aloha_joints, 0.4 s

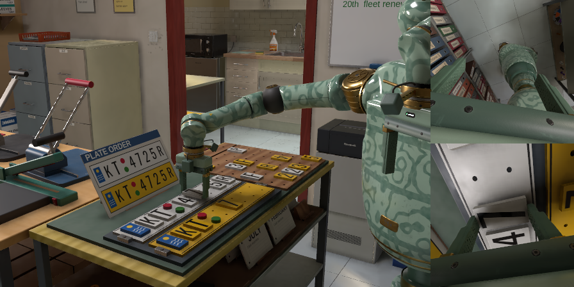R joints 64 69 -71 75 -124 91 124, 459 -525 54, 1 1 -100, -56 83 0, 75. L joints 138 59 -107 119 160 -121 100, 364 266 357, 0 0 -100, 0 -100 0, 110. Torso joints 374. Base. Camera 939 810 629, -37 -89 -28, -92 38 -1
[2.413, 1.029, -1.867, 2.074, 2.792, -2.107, 1.743, 1.00, 1.116, 1.207, -1.238, 1.312, -2.170, 1.595, 2.157, 0.68, 0.374, 0.000, 0.000, 0.000]

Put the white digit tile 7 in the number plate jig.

[2.412, 1.027, -1.867, 2.072, 2.792, -2.107, 1.743, 1.00, 1.095, 1.194, -1.237, 1.292, -2.163, 1.567, 2.161, 0.59, 0.374, 0.000, 0.000, 0.000]
